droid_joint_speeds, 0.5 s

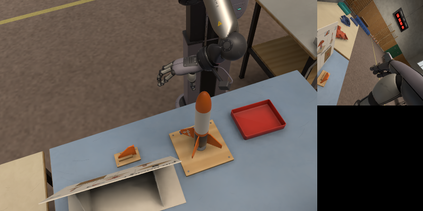R joints 147 7 4 87 -56 -89 122, 476 -313 1162, -14 -24 -96, -26 -93 27, 81, tips 13 -10 103, 18 89 104, 3 90 105, -11 90 102. Torso joints 834. Base. Camera 994 -426 1780, -60 6 -80, 21 97 -8

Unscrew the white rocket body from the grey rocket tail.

[-0.06, 0.13, 0.35, -0.23, 0.21, -0.25, 0.37, 0.00, 0.000, 0.000, 0.000, 0.000, 0.000, 0.000, 0.000, 0.000, 0.000, 0.000, 0.000, 0.000, 0.001, 0.000, 0.000, 0.000]
